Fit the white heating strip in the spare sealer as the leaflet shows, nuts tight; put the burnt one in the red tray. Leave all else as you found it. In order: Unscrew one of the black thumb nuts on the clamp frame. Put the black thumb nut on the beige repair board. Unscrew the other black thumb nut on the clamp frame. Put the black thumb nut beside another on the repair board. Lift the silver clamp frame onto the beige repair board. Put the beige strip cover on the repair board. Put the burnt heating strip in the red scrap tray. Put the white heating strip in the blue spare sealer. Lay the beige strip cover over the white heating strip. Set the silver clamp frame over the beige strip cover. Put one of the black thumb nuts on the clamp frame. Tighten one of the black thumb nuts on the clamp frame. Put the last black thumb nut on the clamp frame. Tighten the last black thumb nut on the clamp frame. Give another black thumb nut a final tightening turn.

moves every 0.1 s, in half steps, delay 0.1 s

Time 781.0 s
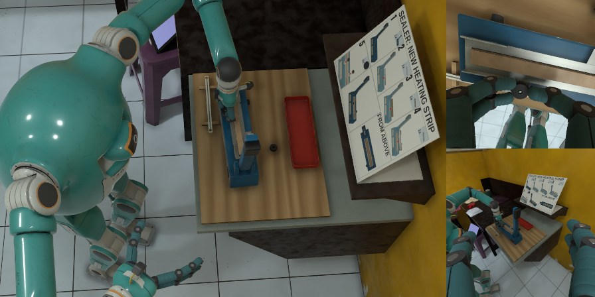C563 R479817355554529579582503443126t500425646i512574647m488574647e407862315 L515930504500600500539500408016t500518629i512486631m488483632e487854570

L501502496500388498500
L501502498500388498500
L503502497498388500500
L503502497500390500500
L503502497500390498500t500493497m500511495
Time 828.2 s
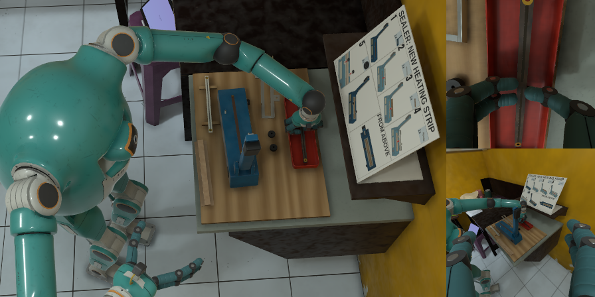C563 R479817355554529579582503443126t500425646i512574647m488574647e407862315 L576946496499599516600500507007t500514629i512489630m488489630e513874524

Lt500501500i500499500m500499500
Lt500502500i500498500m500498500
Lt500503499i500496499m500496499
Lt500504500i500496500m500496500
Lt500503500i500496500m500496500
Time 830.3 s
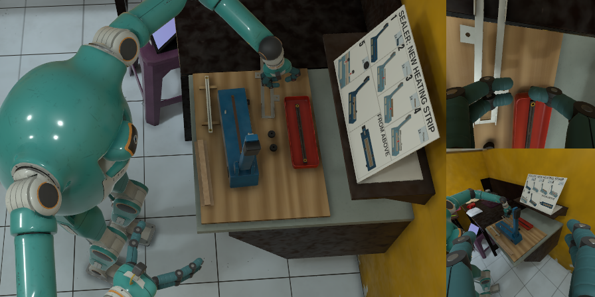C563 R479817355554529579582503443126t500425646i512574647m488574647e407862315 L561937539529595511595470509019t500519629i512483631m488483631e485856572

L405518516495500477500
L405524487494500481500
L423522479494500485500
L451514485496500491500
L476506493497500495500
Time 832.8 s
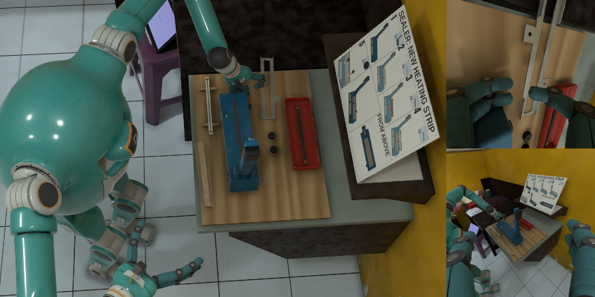C563 R479817355554529579582503443126t500425646i512574647m488574647e407862315 L537942532549587507586450509019t500519629i512483631m488483630e474849579

L503500477
L505500470e513518493
L506498464
L505498466
L502500473
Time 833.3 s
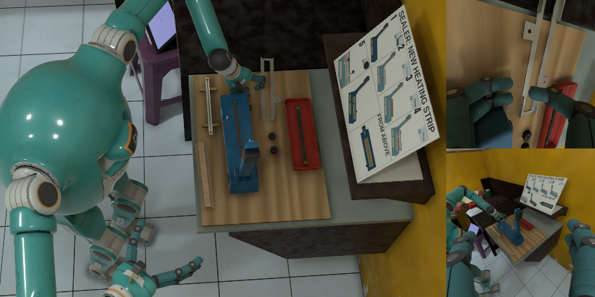C563 R479816355554529579582503443126t500425646i512574647m488574647e407862315 L538942530549587507586450509019t500519629i512483631m488483631e476850578

Lm500499500
hold
hold
L496494501m500498500
L487490515496496501500
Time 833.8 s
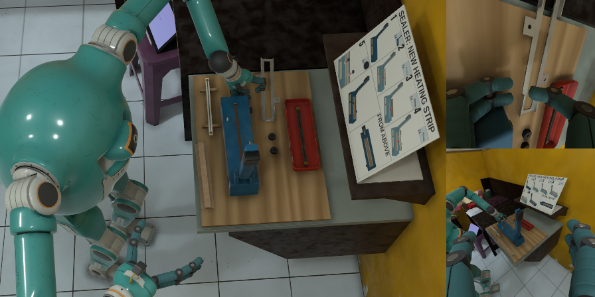C563 R479817355554529579582503443126t500425646i512574647m488574647e407862315 L538942528549587506586450509019t500519629i512483631m488483631e476851578

L464488523498498511500
L441490520499500523500
L424492509498502529500m500501500
L418494500497504533500m500501500
L417498497495504534500
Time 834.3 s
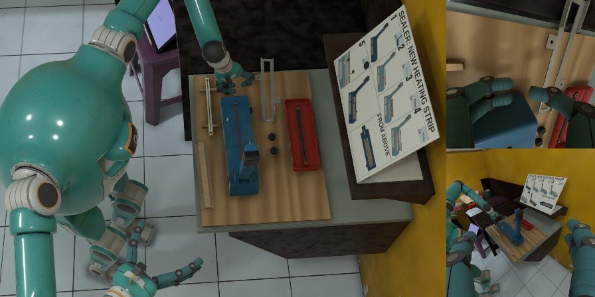C563 R479817355554529579582503443126t500425646i512574647m488574647e407862315 L524939532534594504593466510019t500519629i512483631m488482631e473839578

L419504496495504534500
L425512497497504533500
L436516496497502531500
L450516495498502525500
L467512497498502517500
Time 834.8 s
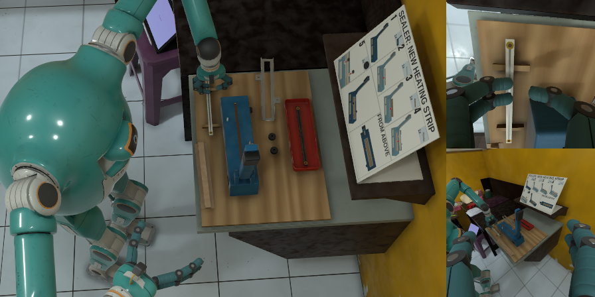C563 R479817355554529579582503443126t500425646i512574647m488574647e407862315 L503942531505600500600495508019t500519629i512483631m488483631e472833578

L484506500
L496502501
hold
hold
L504508481t500501500i500499500m500499500
L506516462
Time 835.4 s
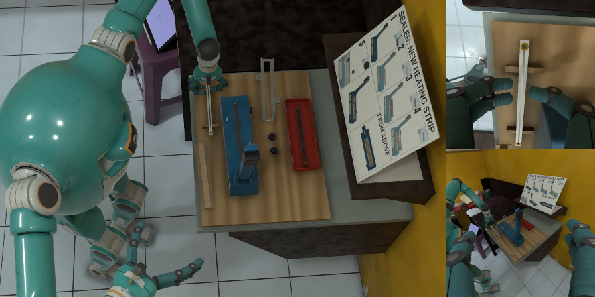C563 R479817355554529579582503443126t500425646i512574647m488574647e407862315 L500943530500600500600500507019t500519629i512483631m488483631e472834578

L506520462
L506522472
L503522485
L499522494
L498514499
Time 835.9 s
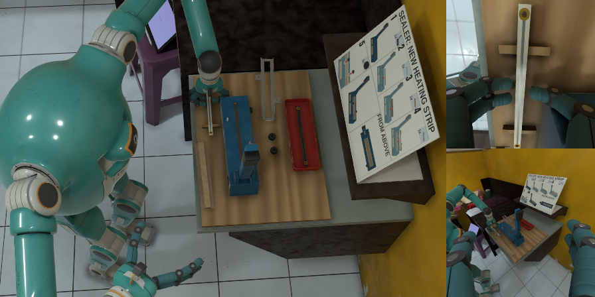C563 R479817355554529579582503443126t500425646i512574647m488574647e407862315 L501949523500600500600500507021t500520629i512482631m488482631e475848579

hold
hold
Lt500495500i500504500m500504500
Li500505500m500505500
Lt500495500i500505500m500505500
Lt500496500i500505500m500505500
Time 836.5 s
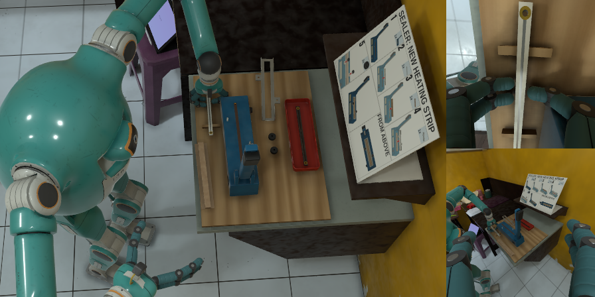C563 R479817355554529579582503443126t500425646i512574647m488574647e407862315 L501950523500600500600500507014t500517629i512485631m488485631e475849579

Li500505500m500505500
Lt500497500i500505500m500505500
Lt500500499i500500499m500501499
Lt500498498i500501499m500501499
Lt500496497i500502498m500503498
Lt500495497i500504498m500504498
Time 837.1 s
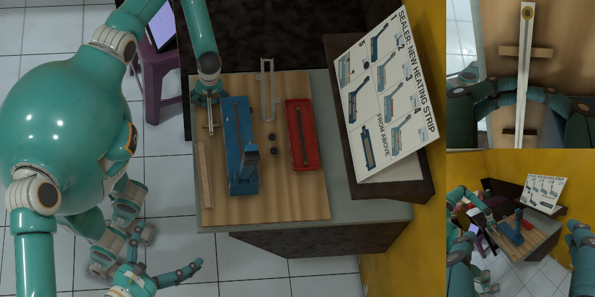C563 R479817355554529579582503443126t500425646i512574647m488574647e407862315 L501950523500600500600500507009t500515629i512488631m488489631e475849579

hold
Lt500495498i500505498m500505498
L500496498
L500482498
L500464498
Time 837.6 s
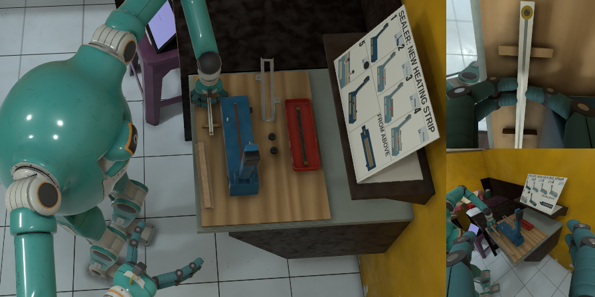C563 R479817355554529579582503443126t500425646i512574647m488574647e407862315 L501950523500600500600500507008t500514629i512489630m488489631e475849579

L500446498
L501432498t500497499i500503499m500503498
L510418490
L521416475
L539444448
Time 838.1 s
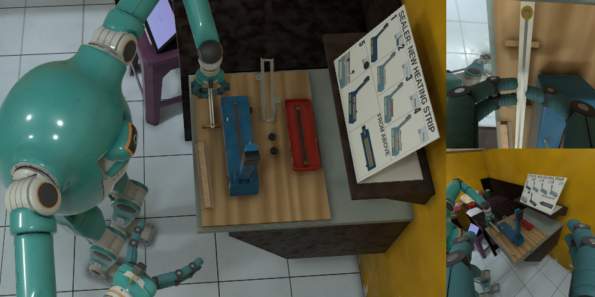C563 R479817355554529579582503443126t500425646i512574647m488574647e407862315 L502932521500600500600500507008t500514629i512489631m488489631e473835578

L557480427500498500500t500496498e554600485
L565500417500496500500t500495497i500504498m500504498e572620467
L562504420t500496498i500503498m500503498
L547504438500498500500
L531504458
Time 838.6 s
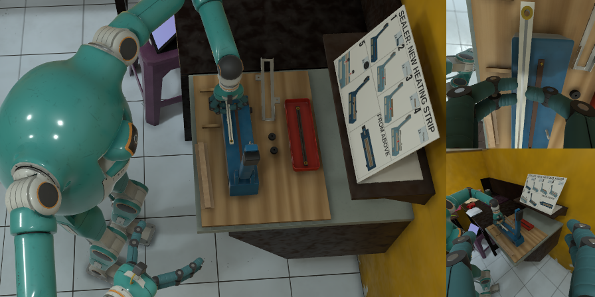C563 R479817355554529579582503443126t500425646i512574647m488574647e407862315 L517927501499600499600501509008t500514629i512489630m488489631e487855571

L516502480i500503499
hold
L500500500
hold
L501500498
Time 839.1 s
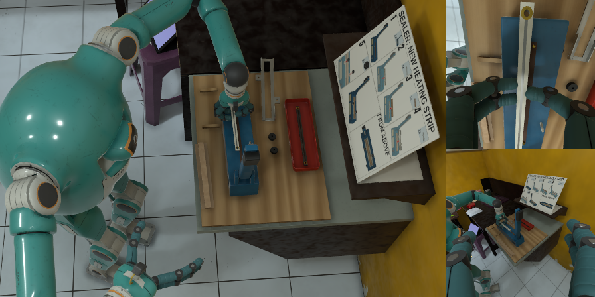C563 R479817355554529579582503443126t500425646i512574647m488574647e407862315 L520928497500600499600500509008t500514629i512489631m488489630e491861566

L507502488
L513504476502500500500
L517508467502500501500
L519512467502500501500
L512518481
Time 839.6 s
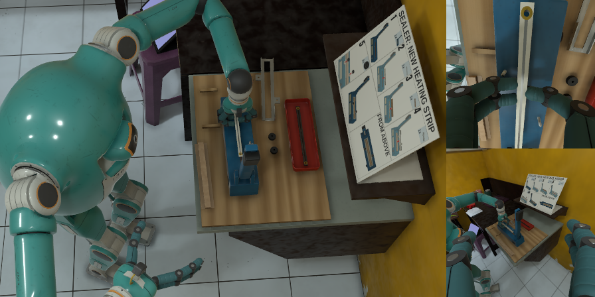C563 R479817354554529579582503443126t500425646i512574647m488574647e407862315 L523929492499600501600501509008t500514629i512489631m488489630e495865562

L503518493
L500512498
L500504500
hold
hold
L500504502
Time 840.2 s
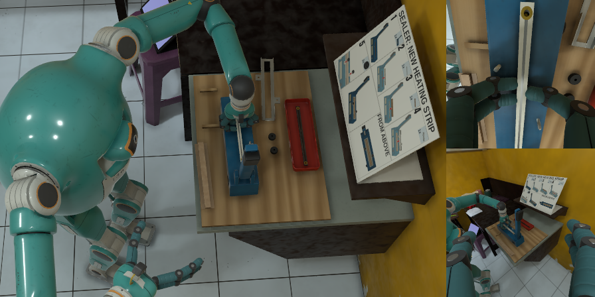C563 R479817354554529579582503443126t500425646i512574647m488574647e407862315 L524932490499600501600501509008t500514629i512489631m488489630e497868559

L499508502500500502500
L498510500
L500508500
hold
L500502500
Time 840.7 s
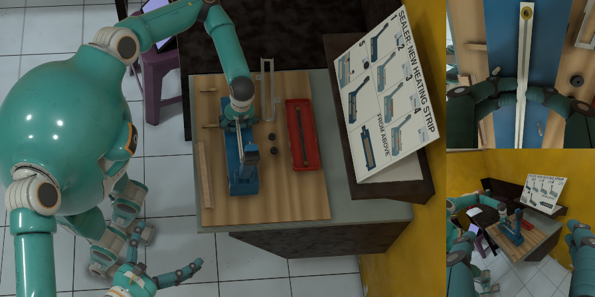C563 R479817354554529579582503443126t500425646i512574647m488574647e407862315 L524934490498600501600502509008t500514629i512489631m488489630e497869559

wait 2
Lt500498500i500502499m500502500
Lt500500501i500501500m500501500
Lt500502500i500498500m500498500
Lt500503500i500497500m500497500
Lt500504500i500496500m500496500
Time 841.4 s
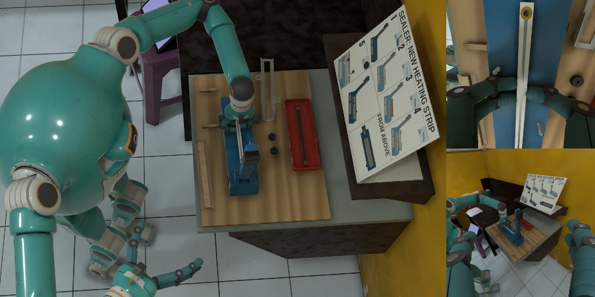C563 R479817354554529579582503443126t500425646i512574647m488574647e407862315 L524934490498600501600502509010t500515629i512488631m488488631e496869559

Lt500507500i500491500m500492500
Lt500508501i500491500m500491500
Lt500507501i500491500m500491500
Lt500505501m500493500
Lt500504501i500499500m500499500
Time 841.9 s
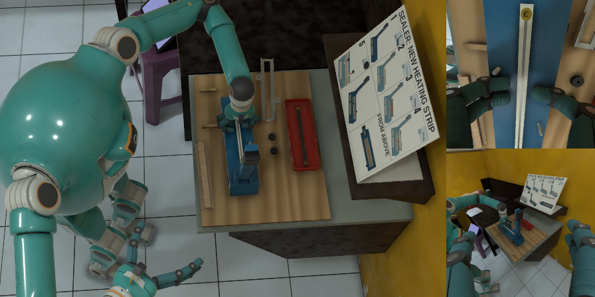C563 R479817354554529579582503443126t500425646i512574647m488574647e407862315 L524934490498600501600502509027t500523629i512478630m488479630e496869559

L500492498i500501500m500502500
L497476497t500498501i500501500m500500501
L479468490t500493499i500501499m500501500
L448472479t500491498i500503499m500502499
L427482468499498502500t500499500i500501500m500501500
